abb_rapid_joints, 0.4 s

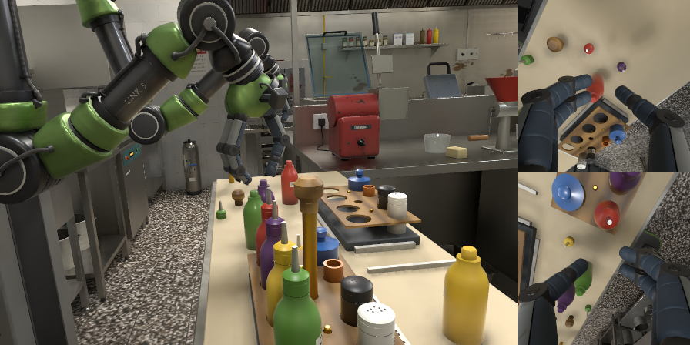R joints 7 -8 137 22 -94 153, 418 -218 1106, 0 0 -100, -88 -48 0, 38, tips 0 -28 145, 12 27 147, -12 26 146. L joints -1 8 121 -22 -95 -153, 519 250 1119, -1 0 -100, 83 56 -1, 28, tips 0 23 145, 12 -22 146, -12 -22 147. Torso joints 778. Base. Camera 367 -790 1238, 9 97 -23, 99 -11 -5
T_ROB_R: MoveAbsJ [6.6,-7.8,137.1,21.9,-94.4,153.4], vmax, fine, tool0;
T_ROB_R: g_MoveTo 37.6;
T_ROB_R: Set_thumb [0.0,-28.0,145.4];
T_ROB_R: Set_index [11.5,26.9,146.7];
T_ROB_R: Set_middle [-11.5,26.5,146.4];
T_ROB_L: MoveAbsJ [-1.4,8.5,121.3,-21.8,-95.5,-153.4], vmax, fine, tool0;
T_ROB_L: g_MoveTo 27.7;
T_ROB_L: Set_thumb [0.0,22.6,145.2];
T_ROB_L: Set_index [11.5,-22.1,146.1];
T_ROB_L: Set_middle [-11.5,-22.2,146.8];
Set_torso [777.5];
Set_base [0.0,0.0,0.0];

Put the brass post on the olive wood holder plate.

T_ROB_R: MoveAbsJ [6.5,-7.8,137.1,21.8,-94.4,153.4], vmax, fine, tool0;
T_ROB_R: Set_thumb [0.0,-28.0,145.5];
T_ROB_R: Set_index [11.5,26.7,146.8];
T_ROB_R: Set_middle [-11.5,26.8,147.2];
T_ROB_L: MoveAbsJ [13.1,3.6,129.6,-21.6,-98.0,-156.0], vmax, fine, tool0;
T_ROB_L: g_MoveTo 28.0;
T_ROB_L: Set_thumb [0.0,22.9,145.3];
T_ROB_L: Set_index [11.5,-22.4,146.2];
T_ROB_L: Set_middle [-11.5,-22.2,146.4];
Set_base [0.1,0.0,0.0];
